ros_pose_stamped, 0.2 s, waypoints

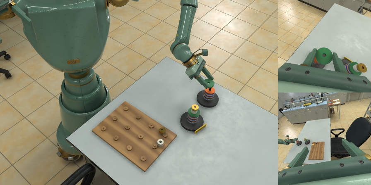R 411 -130 581, 59 65 -48, 75 -66 4, 110. L 354 616 144, 49 60 -64, 78 -62 1, 51. Base. Camera 1210 119 1106, -66 12 -74, 19 98 0
right_pose: {position: {x: 0.4111, y: -0.1302, z: 0.5805}, orientation: {x: -0.781, y: -0.364, z: -0.469, w: 0.195}}
right_gripper: {position: 0.1100}
left_pose: {position: {x: 0.3540, y: 0.6164, z: 0.1444}, orientation: {x: -0.813, y: -0.395, z: -0.387, w: 0.181}}
left_gripper: {position: 0.0514}
base: {forward: 0.0000, left: 0.0000, turn_left: 0.000}

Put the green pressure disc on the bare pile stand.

right_pose: {position: {x: 0.4113, y: -0.1304, z: 0.5804}, orientation: {x: -0.781, y: -0.364, z: -0.469, w: 0.195}}
left_pose: {position: {x: 0.3439, y: 0.6346, z: 0.1370}, orientation: {x: -0.806, y: -0.412, z: -0.379, w: 0.192}}
left_gripper: {position: 0.0415}
